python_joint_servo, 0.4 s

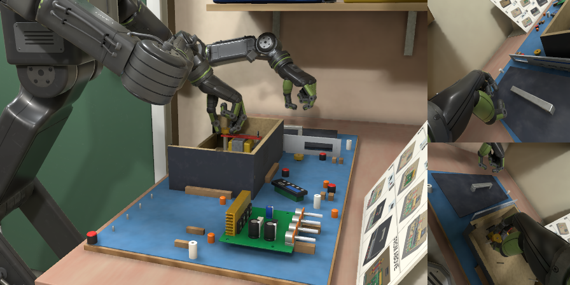R joints 61 22 -89 119 26 -85 78, 385 22 90, -1 1 -100, 95 31 -1, 15, tips 16 34 125, 24 64 125, 6 64 125, -10 40 58, -21 40 53. L joints 34 37 -26 81 66 -59 -29, 581 240 86, 13 -12 -98, -75 63 -17, 11, tips 18 -28 106, 18 -66 108, 6 -43 74, -10 -40 66, -22 -39 60. Torso joints 444. Base. Camera 500 -1087 390, -12 95 -29, 99 12 -1
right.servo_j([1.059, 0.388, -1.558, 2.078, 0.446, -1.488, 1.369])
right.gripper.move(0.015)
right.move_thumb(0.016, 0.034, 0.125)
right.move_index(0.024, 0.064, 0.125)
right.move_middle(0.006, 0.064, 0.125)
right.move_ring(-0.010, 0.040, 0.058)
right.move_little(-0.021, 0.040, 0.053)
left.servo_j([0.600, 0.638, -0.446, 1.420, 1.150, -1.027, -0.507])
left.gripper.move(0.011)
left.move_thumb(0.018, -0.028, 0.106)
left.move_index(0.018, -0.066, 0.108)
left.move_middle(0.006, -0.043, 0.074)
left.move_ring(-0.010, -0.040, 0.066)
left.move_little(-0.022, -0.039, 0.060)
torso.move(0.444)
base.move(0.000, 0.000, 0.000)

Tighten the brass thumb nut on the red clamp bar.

right.servo_j([0.992, 0.240, -1.504, 1.999, 0.381, -1.838, 1.688])
right.gripper.move(0.000)
right.move_thumb(0.018, 0.055, 0.116)
right.move_index(0.022, 0.054, 0.122)
right.move_middle(0.006, 0.056, 0.122)
right.move_ring(-0.011, 0.041, 0.057)
right.move_little(-0.021, 0.040, 0.052)
left.servo_j([0.602, 0.636, -0.448, 1.419, 1.147, -1.027, -0.504])
left.move_middle(0.006, -0.043, 0.075)
left.move_little(-0.021, -0.039, 0.060)
